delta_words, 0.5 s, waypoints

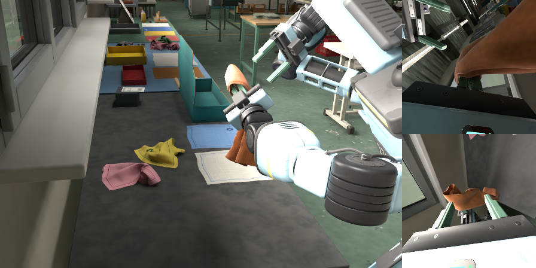R 181 280 1115, -70 64 -32, 59 77 25, 70. L 98 307 1040, -25 -31 92, -76 65 1, 4. Base. Camera 710, 1 40 92, 100 -2 0

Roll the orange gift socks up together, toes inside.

R right 0 L right 0 close 4 B500500500
